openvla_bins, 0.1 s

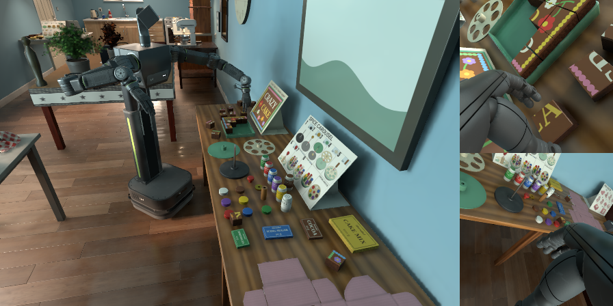R -422 -212 1312, -1 85 53, 87 27 -42, 81, tips 13 -10 103, 18 89 104, 3 90 105, -11 90 102, -24 88 86. L 106 -337 1946, -3 69 72, -8 -72 69, 57, tips 12 -5 105, 20 -74 105, 5 -74 106, -8 -34 55, -18 -33 50. Base. Camera 806, 2 -85 -53

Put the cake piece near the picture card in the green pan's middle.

128 128 128 128 128 128 255 128 128 128 128 128 128 128 128 128 128 128 128 128 128 128 128 135 132 128 128 128 181 128 128 128 128 128 128 128 128 128 128 128 128 128 128 128 128 128 128
